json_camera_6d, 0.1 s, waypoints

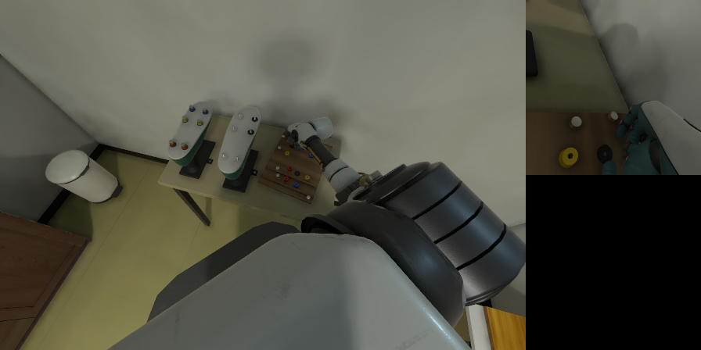R 133 -139 943, 0 48 88, -47 -77 42, 18, tips 17 24 106, 17 70 107, 6 43 74, -10 41 66, -22 39 59. Base. Head -33 61. Camera 785, 0 -48 -88
{"arm": {"position": [0.133, -0.139, 0.943], "rotation": [-0.884, 0.410, -0.226, -0.468, -0.775, 0.425], "gripper": 0.018, "thumb": [0.017, 0.024, 0.106], "index": [0.017, 0.070, 0.107], "middle": [0.006, 0.043, 0.074], "ring": [-0.010, 0.041, 0.066], "little": [-0.022, 0.039, 0.059]}, "base": [0.000, 0.000, 0.000], "head": [-0.576, 1.067]}

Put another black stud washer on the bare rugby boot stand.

{"arm": {"position": [0.133, -0.138, 0.945], "rotation": [-0.883, 0.412, -0.226, -0.470, -0.774, 0.425], "gripper": 0.017, "thumb": [0.017, 0.024, 0.106], "index": [0.017, 0.071, 0.107], "middle": [0.006, 0.043, 0.074], "ring": [-0.010, 0.040, 0.065], "little": [-0.021, 0.039, 0.059]}, "base": [0.000, 0.000, 0.000], "head": [-0.572, 1.066]}
